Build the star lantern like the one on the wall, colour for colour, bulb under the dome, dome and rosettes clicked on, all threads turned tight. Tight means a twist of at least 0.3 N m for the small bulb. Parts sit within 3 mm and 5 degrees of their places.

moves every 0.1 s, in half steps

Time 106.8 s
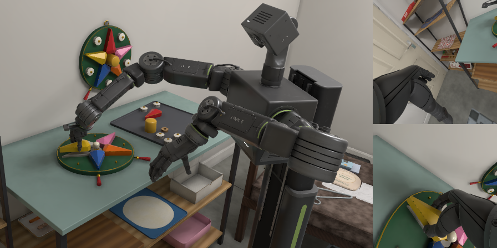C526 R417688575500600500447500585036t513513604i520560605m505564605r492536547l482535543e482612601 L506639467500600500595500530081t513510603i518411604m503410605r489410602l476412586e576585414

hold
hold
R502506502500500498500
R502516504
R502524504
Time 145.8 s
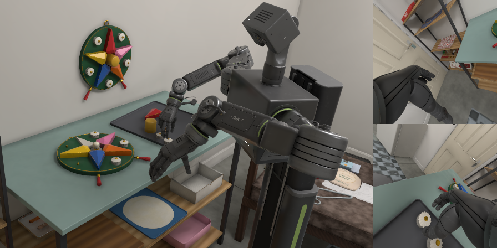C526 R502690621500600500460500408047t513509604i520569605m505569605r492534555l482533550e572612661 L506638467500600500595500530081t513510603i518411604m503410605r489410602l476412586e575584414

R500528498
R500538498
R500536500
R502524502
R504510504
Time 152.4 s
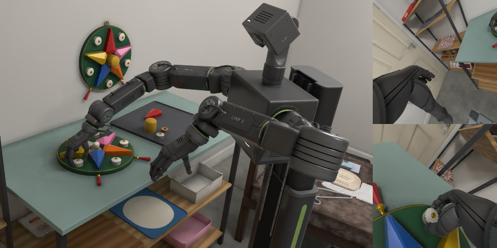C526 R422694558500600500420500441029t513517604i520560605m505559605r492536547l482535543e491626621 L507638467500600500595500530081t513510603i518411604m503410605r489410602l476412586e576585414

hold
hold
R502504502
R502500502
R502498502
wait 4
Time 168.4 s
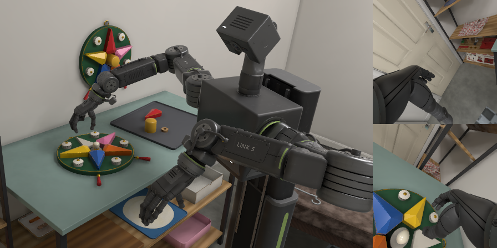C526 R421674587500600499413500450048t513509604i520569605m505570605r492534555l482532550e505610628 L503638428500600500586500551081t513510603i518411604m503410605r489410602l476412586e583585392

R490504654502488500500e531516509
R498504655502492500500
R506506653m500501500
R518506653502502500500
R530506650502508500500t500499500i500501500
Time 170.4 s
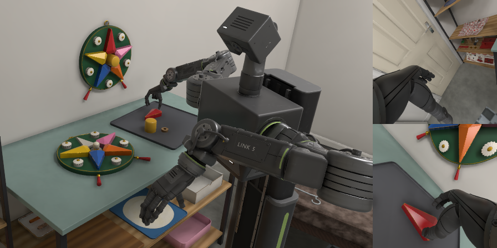C526 R481688684500600500414500550052t513507604i520571605m505572605r492534555l482532550e549610628 L503638428500600500586500551081t513510603i518411604m503410605r489410602l476412586e583585392

hold
hold
R502498498500500500500
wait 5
R500498498
hold
hold
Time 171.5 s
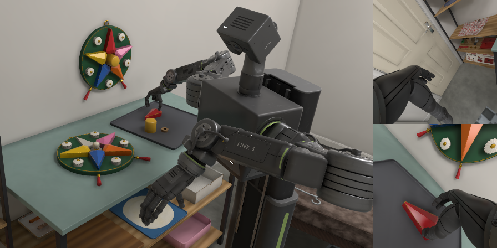C526 R481689684500600500414500550052t513507604i520571605m505572605r492534555l482532550e549611628 L503638428500600500586500551081t513510603i518411604m503410605r489410602l476412586e583585392

R500508498
R498518496500502500500
R498530496
R498538496t500503500i500498500m500497500
R498536498t500505500i500495500m500495500
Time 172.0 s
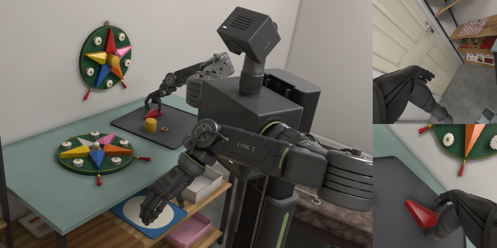C526 R481694684500600500414500551051t513507604i520571605m505572605r492534555l482532550e548614628 L503638428500600500586500551081t513510603i518411604m503410605r489410602l476412586e583585392

R500530498t500505500m500495500
Rt500505500i500495500m500495500
R502506498t500504500i500495500m500495500
Rt500504500i500495500m500495500
Rt500499500i500494500m500500499
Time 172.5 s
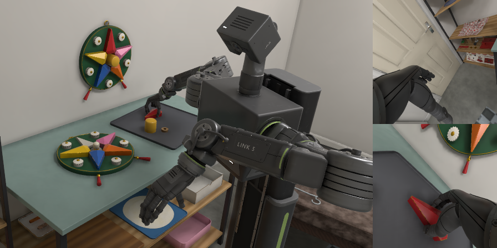C526 R481698683500600500414500551039t513513605i520563606m505565606r492534555l482532550e547617628 L503638428500600500586500551081t513510603i518411604m503410605r489410602l476412586e583585392

Ri500494500m500501500
R500500500500498500500i500494500
Rt500505500i500499500m500498500
R502496500t500511499i499498499m500495499r500500498l500501499
R502480498t500510499i499499499m500496499l500500498
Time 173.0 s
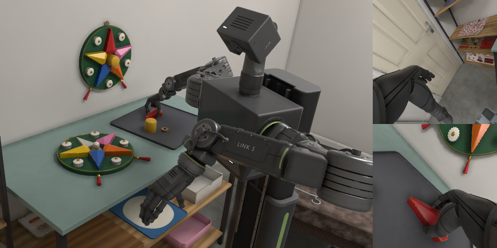C526 R481698684500600500414500550037t513513605i520560606m505565605r492534555l482532549e547617628 L503638428500600500586500551081t513510603i518411604m503410605r489410602l476412586e583585392

R498460498500504500500i499496499m500496499r500500497
R488432495498516498500t501509499i499494499m500495499l501500498
R473412489496532496500t501510499m500494499r500500498l501501498
R452418477493552491500t501511499r500500498e380332493
R435440465491568489500t501513498i500494499r500500498l500500498e329340478
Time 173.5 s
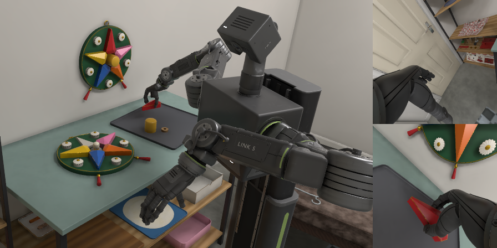C526 R477683682503600498424503564036t513513605i520560605m506564605r492534551l483533546e539596628 L504638428500600500586500551081t513510603i518411604m503410605r489410602l476412586e583585392

R424466454487580491500t501514497i500493498m500494498r500500498l500500498e309378462
R419484449485590492500t501514497m499493498r500500498e326430455
R418496443483596494500r500501498l500501498
R416500441482600496500i499493499
R413498430484600498500
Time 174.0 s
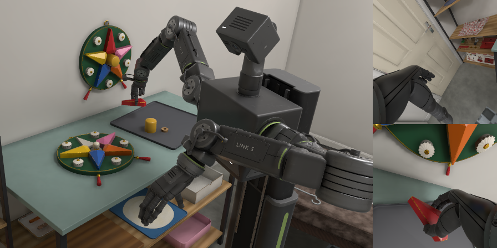C526 R458679670503599483481517597035t513514604i520559605m505564605r492534548l482534544e503580620 L503638428500600500586500551081t513510603i518411604m503410605r489410602l476412586e583585392

R408498418486598501500
R408498402490590501500t501514498r500501499l500501499
R409498386496580502500
R417496373502566500500
R426496363506550497500e442520474
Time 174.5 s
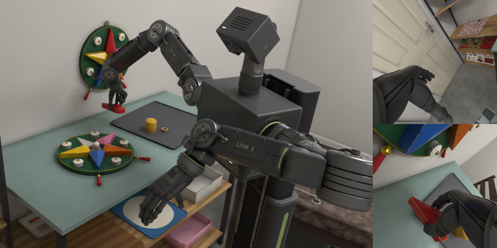C526 R437679648490597480545522586035t513514604i520559605m505564605r492535547l482535542e488585616 L503638428500600500586500551081t513510603i518411604m503410605r489410602l476412586e583585392

R436496359511534495500e439518467
R443496357515520492500e425506446
R447496354517510490500e411490414
R449500350517506488500e395480374
R453512354513504487500e393488350
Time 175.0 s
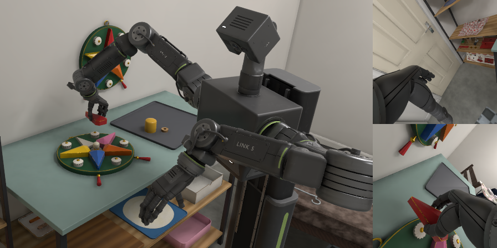C526 R424679617494600494561508579035t513514604i520559605m505564605r492535547l482535542e471585600 L503638428500600500586500551081t513510603i518411604m503410605r489410602l476412586e583585392

R458526367511504489500e406512357
R468540400507502493500
R484546444502502496500
R494538477
hold
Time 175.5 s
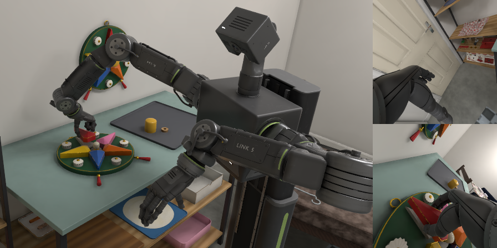C526 R418687597501600500564499577035t513514604i520559605m505564605r492535547l482535542e457591580 L503638428500600500586500551081t513510603i518411604m503410605r489410602l476412586e583585392

hold
R500498500500500502500
hold
hold
hold
hold
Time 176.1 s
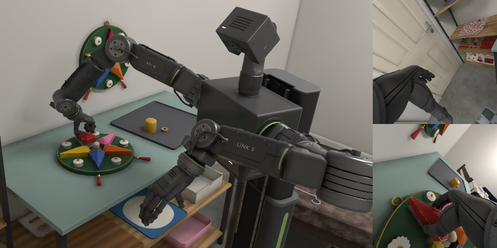C526 R418688597500600500564500577035t513514604i520559605m505564605r492535547l482535542e456591580 L503638428500600500586500551081t513510603i518411604m503410605r489410602l476412586e583585392

hold
hold
R504496500
hold
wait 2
R502508502
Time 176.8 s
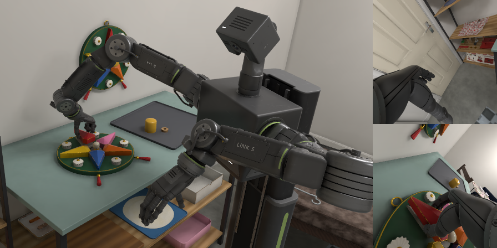C526 R418688597500600500564500577035t513514604i520559605m505564605r492535547l482535542e457591580 L503638428500600500586500551081t513510603i518411604m503410605r489410602l476412586e583585392

R502516504500498502500
R502524504
R504526502
R504524500
R502520500
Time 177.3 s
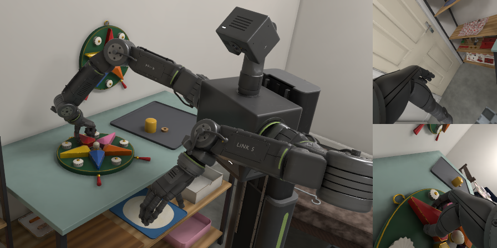C526 R418693598499600500563501578035t513514604i520559605m505564605r492535547l482535542e455594580 L503638428500600500586500551081t513510603i518411604m503410605r489410602l476412586e583585392

R502512500
hold
hold
R502500500
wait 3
Rt500507499i499496499m500497499
Rt500499500i500499500m500499500
Ri500501500m500501500
R502496500t500499500i500502500m500502500
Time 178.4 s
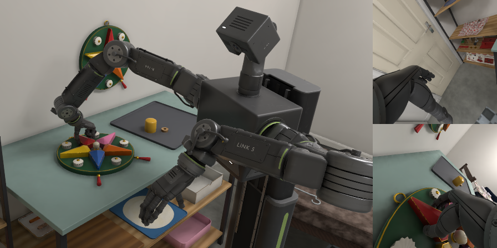C526 R418695598499600500563501578038t513512604i520560606m505565605r492535547l482535542e455596580 L503638428500600500586500551081t513510603i518411604m503410605r489410602l476412586e583585392

R502482500t500499500i500503500m500503500
R504462500t501500500i500501500m500501500
R517438510t500495500i500507500m500505500r500500501l500499501
R536424524500504500500t500498500i500506500m500502500r500498503l501498502e533434526
R570430546500508498500t499493500i500510500m500507500r500499505l500499504e548426541
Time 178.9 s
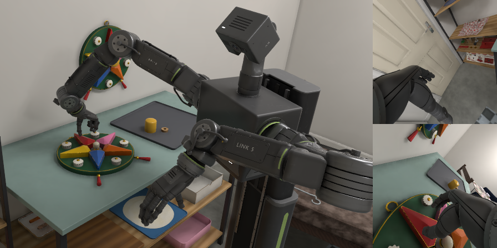C526 R421684600499600500564501577047t513509604i520567606m505569605r492534549l482534544e459588583 L503638428500600500586500551081t513510603i518411604m503410605r489410602l476412586e583585392

R598446565500512498500t500499500i500504500m500502500l500499503e557430548
R616470579500514498500t500496500i500505500m500504500r500500502l500500505e561440553
R624486585500516498500t500498500r500500502e559452546
R628496586500516498500i500503500m500503500e552460538
R628498586502516498500t500498500i500503500r500500502
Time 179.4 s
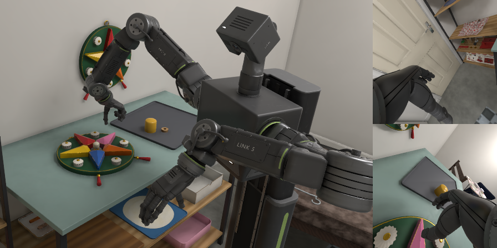C526 R447679618499600499572501570056t513505605i520574606m505574605r492534553l482533549e472574594 L503638428500600500586500551081t513510603i518411604m503410605r489410602l476412586e583585392

R628498586502516498500i500502500m500502500
R626500586502516498500t500498500r500500502
R616504581502516498500
R603508569502514498500
R575514550
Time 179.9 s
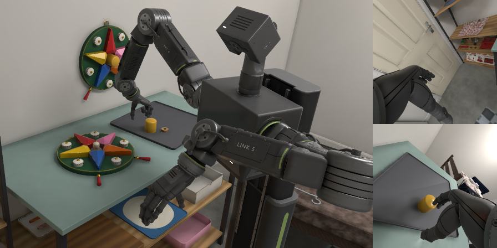C526 R472680636499600500579501561060t513503605i520575606m505575605r492534555l482533550e481570600 L503638428500600500586500551081t513510603i518411604m503410605r489410602l476412586e583585392

R549518533500506498500
R526516517
hold
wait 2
R502498500
hold
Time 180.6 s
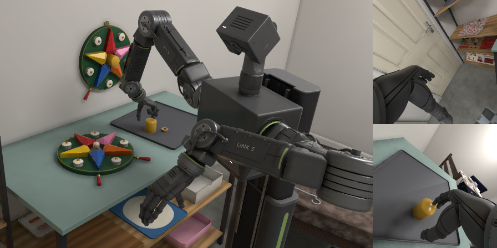C526 R476682639500600500580500560060t513503605i520575606m505575605r492534555l482533550e482572602 L503638428500600500586500551081t513510603i518411604m503410605r489410602l476412586e583585392

hold
R506486505500504500500
R511474511500512500500
R521476526502528500500
R528488537502540500500
R526508535500538500500
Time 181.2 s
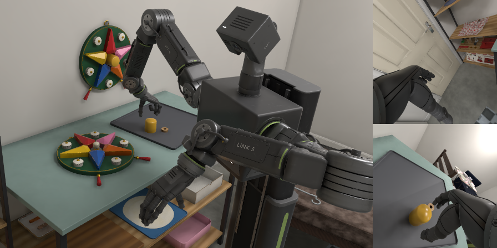C526 R479679643500600500588500548060t513503605i520575606m505575605r492534555l482533550e484571604 L503638428500600500586500551081t513510603i518411604m503410605r489410602l476412586e583585392

R520522524500526500500
R511520513500512500500
hold
R504502500
hold
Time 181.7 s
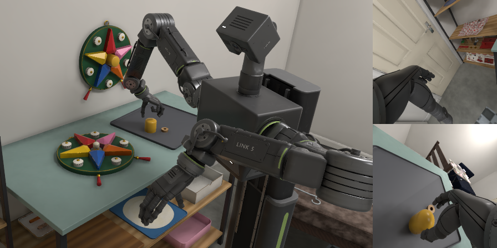C526 R481682646500600500593500537060t513503605i520575606m505575605r492534555l482533550e485575607 L503638428500600500586500551081t513510603i518411604m503410605r489410602l476412586e583585392

hold
hold
hold
R502508498
R504518498
R504530498
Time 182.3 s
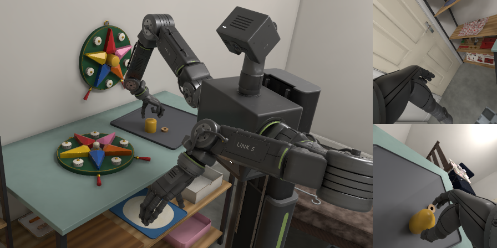C526 R481684646500600500593500537060t513503605i520575606m505575605r492534555l482533550e484576608 L503638428500600500586500551081t513510603i518411604m503410605r489410602l476412586e583585392

R502534498t500503500i500499500m500497500
R502534498t500505500i500497500m500495500
R502528500
Rt500505500i500497500m500495500
R502506500t500504500i500496500m500495500
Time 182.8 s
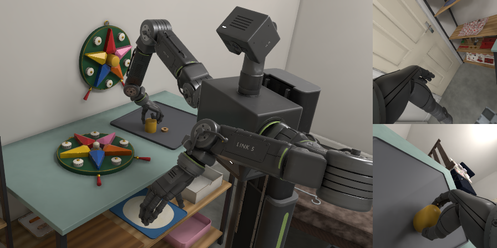C526 R481691646500600500593500537051t513507605i520572606m505570605r492534555l482533550e483581610 L503638428500600500586500551081t513510603i518411604m503410605r489410602l476412586e583585392

Rt500504500m500495500
Rt500499500i500496500m501500500
Ri500496500m500501500
Ri500496500
Rt500509499m500496499
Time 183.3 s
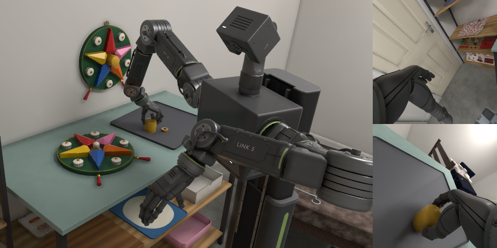C526 R481691646500600500593500537049t513507605i520568606m505569605r492534555l482533550e482581610 L503638428500600500586500551081t513510603i518411604m503410605r489410602l476412586e583585392

R502496498t502527495i499490498m500487497r500500498l500500499
R502478498t504541488i498482496m500481494l500500498
R500456500t504542486i498479495m499480494r500500497l501500498
R486426499500490500500t504542485i498476495m499477493l501500498
R464406496500476500500i498476494r500500498l501500498e512432459
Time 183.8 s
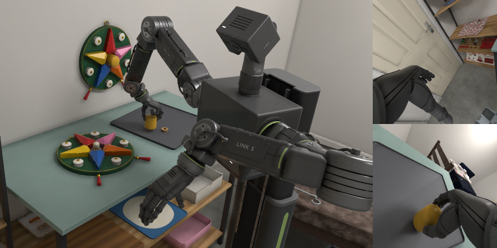C526 R480684646500600500592500539044t513511604i520568605m504567605r492534553l482533547e484576608 L503638428500600500586500551081t513510603i518411604m503410605r489410602l476412586e583585392

R431410483500448500500t504542484r500500498
R405428466500422500500t504543484r499500498l500500498
R390454452500404500500
R389474442500398500500r500500498l500500498
R398490433500396500500e493478467
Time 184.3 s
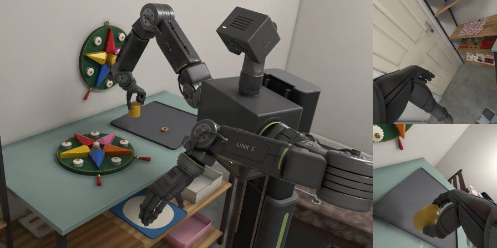C526 R460670638501600501556499583043t513511605i521567605m504566605r492534550l482533545e483564596 L503638428500600500586500551081t513510603i518411604m503410605r489410602l476412586e583585392

R409498424498396502500e516488500
R423500411498396502500r500501498l500501499e540498536
R432500402498396502500e545504547
R441500391498394502500e543512549
R450500382498394502500e532514538
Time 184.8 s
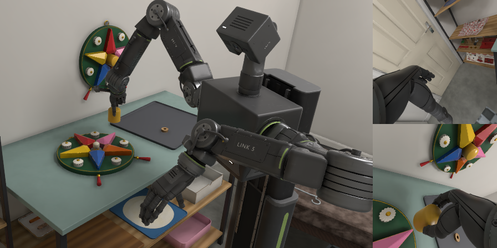C526 R443670619501600501479500598043t513511605i521567605m504566605r492535548l482534543e489564600 L503638428500600500586500551081t513510603i518411604m503410605r489410602l476412586e583585392

R459500373498396504500e519512526
R467502370498398502500r499501499l500501499e506510515
R471508376498402502500e495516514
R473518391498412502500e486526515
R480528421498436502500
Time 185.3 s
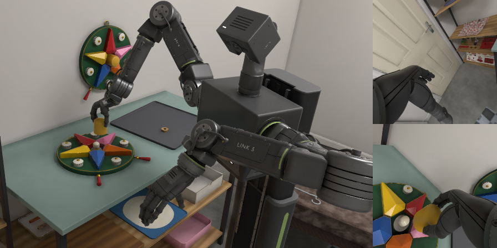C526 R434671591500600501417500556043t513511605i521567605m504566605r491535547l482535542e490566604 L503638428500600500586500551081t513510603i518411604m503410605r489410602l476412586e583585392

R487536454498460500500
R494528479498480500500
hold
hold
hold
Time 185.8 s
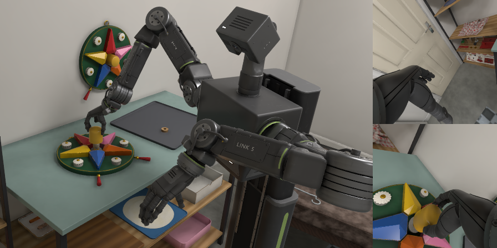C526 R432676585500600501408500539043t513511605i521567605m504566605r491535547l482535542e487572607 L503638428500600500586500551081t513510603i518411604m503410605r489410602l476412586e583585392

hold
hold
hold
R502504500
R502510500
R504516500
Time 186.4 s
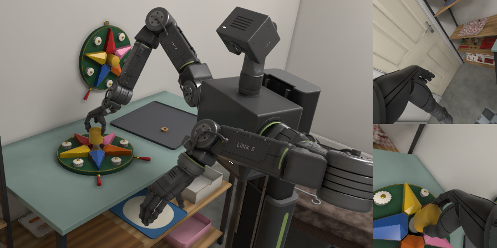C526 R432677585500600500408500539043t513511605i521567605m504566605r491535547l482535542e487573607 L503638428500600500586500551081t513510603i518411604m503410605r489410602l476412586e583585392

R504520500
R504524500
R504526500
R502526500
R502526500
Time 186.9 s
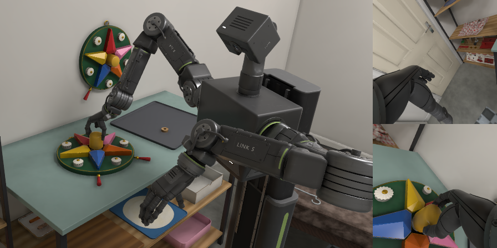C526 R433682585500600500408500539043t513511605i521567605m504566605r491535547l482535542e485578610 L503638428500600500586500551081t513510603i518411604m503410605r489410602l476412586e583585392

R502524500
R502520500
R502516500
R502514500
R502514500
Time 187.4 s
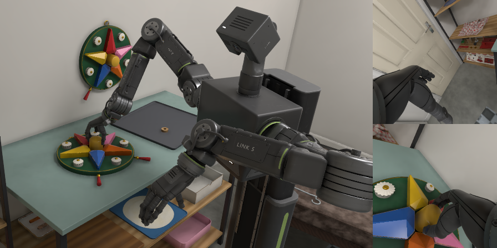C526 R432687585500600500408500539043t513510605i521567605m504566605r491535547l482535542e484584612 L503638428500600500586500551081t513510603i518411604m503410605r489410602l476412586e583585392

R502516500
R502522500
R502526500
R502526502
R502522502
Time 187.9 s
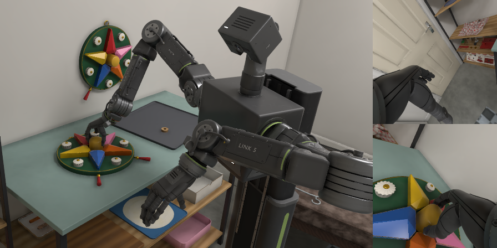C526 R432688585499600501408499540043t512510604i521566605m504566604r491535547l482535542e483586612 L504638427500600500586500551081t513510603i518411604m503410605r489410602l476412586e583585392

R502510502
R504498500
R502496500e499488494
Re497492494
R504498500
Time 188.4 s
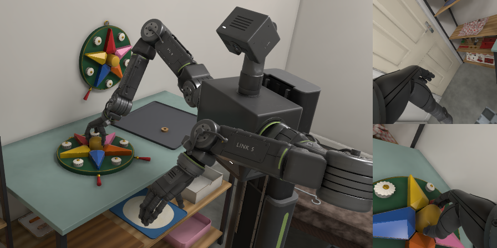C526 R432688585500600500408500539043t512510604i521566605m504566605r491535547l482535542e483584611 L503638428500600500586500551081t513510603i518411604m503410605r489410602l476412586e583585392

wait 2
Rt503534491i498483497m500484496
Rt501512499i499494500m500494499
Rt500499500i500501500m500501500
R502500500t500499500i500501500
Rt500499500i500501500m500501500
